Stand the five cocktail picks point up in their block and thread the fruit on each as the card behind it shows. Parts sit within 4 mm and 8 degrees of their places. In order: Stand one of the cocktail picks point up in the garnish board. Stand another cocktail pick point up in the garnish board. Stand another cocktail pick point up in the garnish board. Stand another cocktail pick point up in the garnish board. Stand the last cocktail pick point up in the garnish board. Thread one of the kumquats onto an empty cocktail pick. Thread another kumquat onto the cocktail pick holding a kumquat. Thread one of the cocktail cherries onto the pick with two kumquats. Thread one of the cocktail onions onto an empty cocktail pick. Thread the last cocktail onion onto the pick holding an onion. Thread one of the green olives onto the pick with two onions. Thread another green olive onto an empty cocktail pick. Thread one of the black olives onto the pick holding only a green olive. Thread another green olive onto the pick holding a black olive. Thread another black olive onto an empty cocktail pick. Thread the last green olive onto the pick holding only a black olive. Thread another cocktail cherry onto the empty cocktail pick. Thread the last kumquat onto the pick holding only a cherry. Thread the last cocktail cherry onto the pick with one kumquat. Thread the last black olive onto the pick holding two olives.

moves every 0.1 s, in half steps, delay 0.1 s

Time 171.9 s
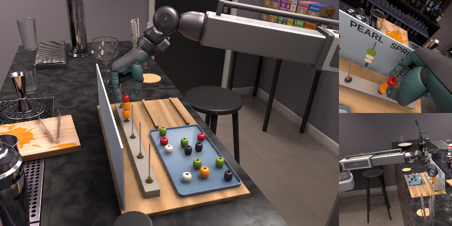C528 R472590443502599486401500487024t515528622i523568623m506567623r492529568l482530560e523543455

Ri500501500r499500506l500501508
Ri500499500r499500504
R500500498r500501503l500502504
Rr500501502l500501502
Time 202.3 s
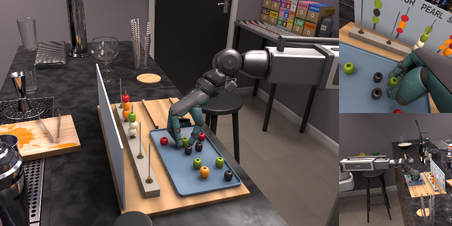C528 R513609418504596471401500488014t515532622i524561622m506562623r491531578l482532570e563561440

R497486494t500505499i499498500
R494458489500504500500r500499496l501499496
R488440472500510500500i499497500r500499496l501500497
R482436447500516500500r500499496l501500497
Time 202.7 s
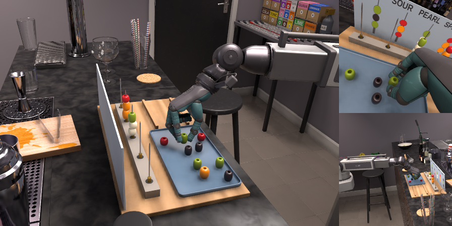C528 R512603417503596471401500490013t515533622i524560622m507562623r492530574l483531565e563558439

R475440425500518500500t500505499r500499496
R470444416500518500500t500506498m500497499r500499496l501500498
R469446414500520500500t500508498m500496499r500500496
R469444414500520500500i500497499r500500496l501500498
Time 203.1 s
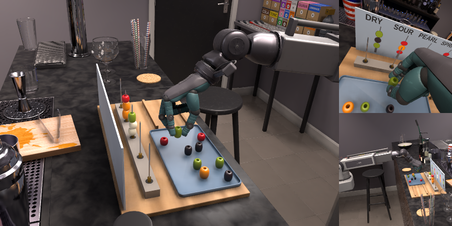C528 R507591401500596471400501503013t515533622i523560622m507561623r492529570l483531562e560547424

R468448417500520500500m499495498
R464452419498520500500r500500496l501500499
R458466433498516500500
R450484451500510502500
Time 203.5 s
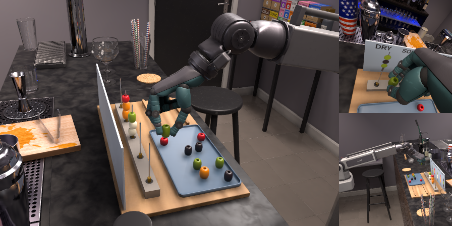C528 R500580384495596471402501518012t514533622i524560622m506561623r492529567l483531560e554537405

R458498471500506500500
R478502490t500505498i500498500m500497499
Rr499500500l500500502
R500500500500500502500
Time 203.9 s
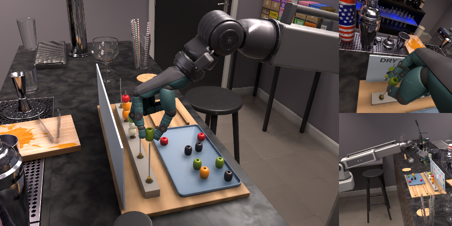C528 R493579379495596472402501522012t514533622i524560622m506561623r492529567l483531559e547535398

Rl500500503
hold
R500508500
R498520500r500501500
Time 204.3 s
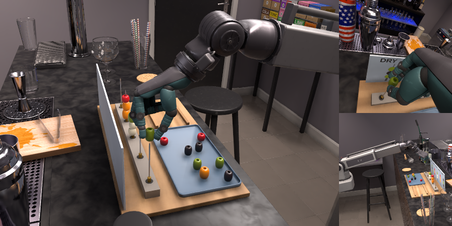C528 R493580379494596472402500522013t514533622i524559622m506561623r492529568l483531561e547536398

R498532500
R500544498
R500558498
R498568500
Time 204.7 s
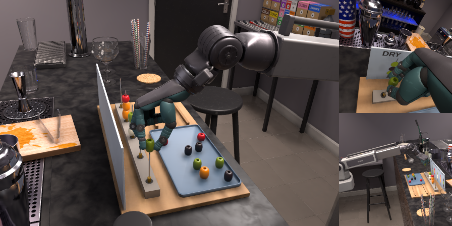C528 R493587378494596472402500522013t514533622i524559622m506561623r492530569l483531562e547541398

R498572500
R500568500
R500550500
hold
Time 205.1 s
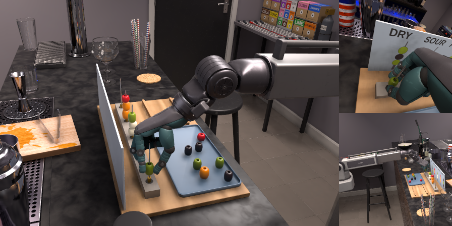C528 R493603378494596472402500522013t514533622i524559622m506561623r492530569l483531562e548556398

hold
hold
Rt501504499m500497499r500500499
Rt500501500i500499500m500499500
